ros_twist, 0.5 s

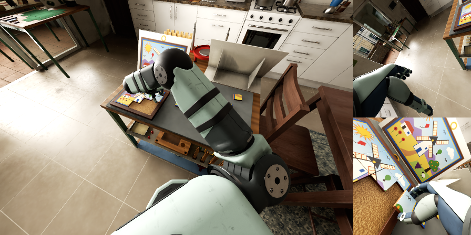R 598 -190 70, -8 -6 -100, 59 -81 0, 45, tips 12 9 105, 20 67 105, 6 67 105, -8 36 47. L 454 380 260, 0 0 -100, -99 -15 0, 81, tips 13 10 103, 18 -89 104, 3 -89 105, -11 -90 102. Base. Head -30 55. Camera 117 -33 575, 49 -29 -82, -50 -87 0

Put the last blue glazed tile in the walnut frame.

right_twist: {linear: {x: 0.036, y: 0.024, z: -0.021}, angular: {x: 0.00, y: 0.01, z: 0.01}}
right_gripper: {position: 0.031}
right_thumb: {thumb_x: 0.000, thumb_y: 0.000, thumb_z: 0.000}
right_index: {index_x: 0.000, index_y: 0.000, index_z: 0.000}
right_middle: {middle_x: 0.000, middle_y: 0.000, middle_z: 0.000}
right_ring: {ring_x: 0.000, ring_y: 0.000, ring_z: 0.000}
left_twist: {linear: {x: 0.000, y: 0.000, z: 0.000}, angular: {x: 0.00, y: 0.00, z: 0.00}}
left_gripper: {position: 0.081}
left_thumb: {thumb_x: 0.000, thumb_y: 0.000, thumb_z: 0.000}
left_index: {index_x: 0.000, index_y: 0.000, index_z: 0.000}
left_middle: {middle_x: 0.000, middle_y: 0.000, middle_z: 0.000}
left_ring: {ring_x: 0.000, ring_y: 0.000, ring_z: 0.000}
cmd_vel: {linear: {x: 0.000, y: 0.000}, angular: {z: 0.000}}
head: {pan: 0.00, tilt: 0.00}
